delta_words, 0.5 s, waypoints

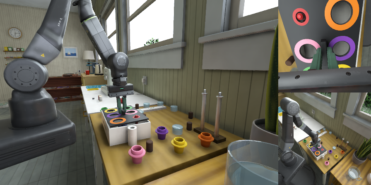R -81 204 630, 5 100 -1, -93 4 -36, 11. Base. Camera 298, 0 19 98, 100 1 0

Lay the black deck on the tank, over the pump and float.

R right 1 down 12 tipaway 1 tipleft 3 close 11 B500500500
